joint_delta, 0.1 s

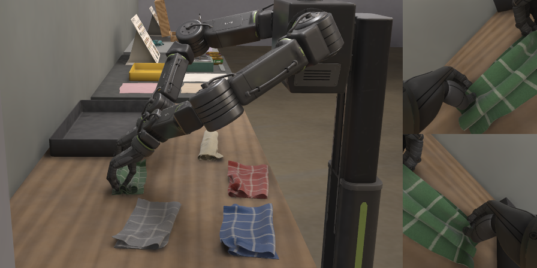R joints 81 22 -124 89 29 -51 104, 555 -77 14, 4 0 -100, 100 3 4, 3, tips 15 35 102, 18 49 105, 4 50 105, -11 47 103, -23 48 92. L joints 62 31 -97 91 22 -59 84, 551 95 13, 4 0 -100, -100 2 -4, 1, tips 14 -36 101, 18 -50 104, 3 -49 104, -11 -49 102, -23 -49 92. Torso joints 831. Base. Camera 380 1544 570, -3 -96 -27, -100 3 1

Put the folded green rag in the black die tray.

R508507502518504491499497t500514494i499490497m500496498r500498499l500499500 L506508503516507489497499t501488495i499509497m500503499r500502499l500500500 B500500500
